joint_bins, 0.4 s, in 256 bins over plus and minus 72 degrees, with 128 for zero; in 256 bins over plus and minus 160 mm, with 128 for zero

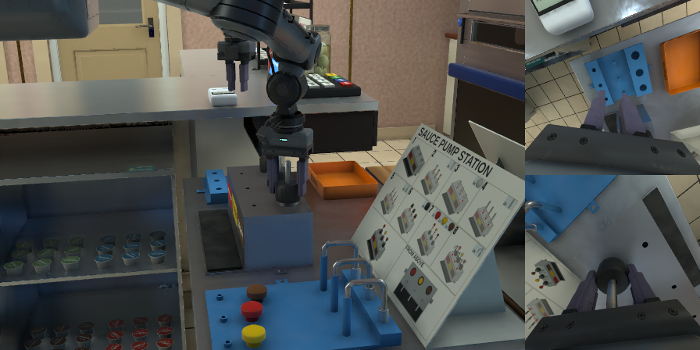R joints 74 25 -101 91 -72 -14 94, 453 -116 148, 0 0 -100, -87 49 0, 50. L joints 113 65 -130 112 -69 2 14, 416 385 275, 0 0 -100, 86 -51 0, 26. Torso joints 580. Base. Camera 217 -1286 561, 15 94 -31, 99 -16 -2

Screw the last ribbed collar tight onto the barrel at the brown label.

125 129 131 128 126 126 206 125 128 128 128 128 128 128 128 69 128 128 128 128
